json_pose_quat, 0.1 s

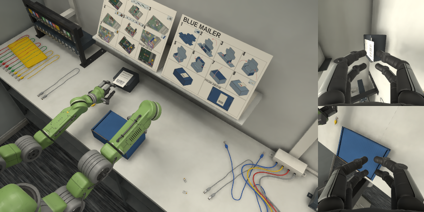R 642 -151 1019, 1 41 -91, 43 -82 -36, 13, tips 19 -14 145, 18 14 145, -18 17 145, -18 -14 145. L 797 153 958, 93 3 -37, -37 -1 -93, 22, tips 19 19 146, 18 -19 147, -18 -18 146, -18 19 147. Base. Camera 131 -666 2168, 48 35 -81, 58 -81 0
{"right": {"position": [0.642, -0.151, 1.019], "rotation": [0.202, -0.954, -0.216, -0.052], "gripper": 0.013, "thumb": [0.019, -0.014, 0.145], "index": [0.018, 0.014, 0.145], "middle": [-0.018, 0.017, 0.145], "ring": [-0.018, -0.014, 0.145]}, "left": {"position": [0.797, 0.153, 0.958], "rotation": [0.404, -0.594, 0.575, -0.392], "gripper": 0.022, "thumb": [0.019, 0.019, 0.146], "index": [0.018, -0.019, 0.147], "middle": [-0.018, -0.018, 0.146], "ring": [-0.018, 0.019, 0.147]}, "base": [0.000, 0.000, 0.000]}

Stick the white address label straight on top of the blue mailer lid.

{"right": {"position": [0.643, -0.150, 1.018], "rotation": [0.201, -0.953, -0.219, -0.052], "gripper": 0.020, "thumb": [0.019, -0.018, 0.147], "index": [0.018, 0.018, 0.147], "middle": [-0.018, 0.018, 0.146], "ring": [-0.018, -0.018, 0.147]}, "left": {"position": [0.808, 0.153, 0.959], "rotation": [0.424, -0.604, 0.554, -0.385], "thumb": [0.019, 0.019, 0.147], "middle": [-0.018, -0.019, 0.146]}}
